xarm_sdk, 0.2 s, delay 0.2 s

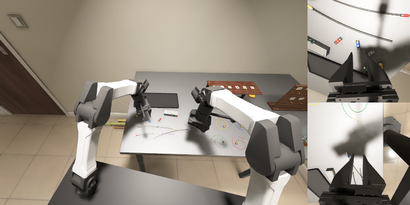R 413 -169 111, 0 3 -100, -99 12 1, 22. L 466 149 54, 14 -18 -97, -53 82 -23, 30. Camera 30 16 704, 64 14 -75, 21 -98 0
right.set_servo_cartesian([412.7, -168.5, 111.5, 179.6, 1.9, -96.8])
right.set_gripper_position(248)
left.set_servo_cartesian([465.8, 149.0, 53.8, -166.6, 1.1, -146.7])
left.set_gripper_position(346)

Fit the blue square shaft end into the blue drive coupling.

right.set_servo_cartesian([435.9, -123.1, 82.0, 179.9, 1.8, -81.5])
left.set_servo_cartesian([465.7, 149.0, 53.8, -166.6, 1.1, -146.7])
